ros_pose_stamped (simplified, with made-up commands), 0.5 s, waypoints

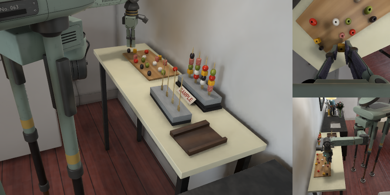R 760 186 109, 1 0 -100, -87 -50 -1, 20. Base. Camera -249 -710 598, 67 52 -53, 63 -78 4
pose: {position: {x: 0.7597, y: 0.1857, z: 0.1092}, orientation: {x: -0.866, y: 0.501, z: -0.002, w: 0.004}}
gripper: {position: 0.0203}
base: {forward: 0.0000, left: 0.0000, turn_left: 0.000}

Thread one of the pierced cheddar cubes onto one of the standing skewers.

pose: {position: {x: 0.7000, y: 0.0870, z: 0.1571}, orientation: {x: -0.902, y: 0.431, z: 0.000, w: 0.000}}
gripper: {position: 0.0200}
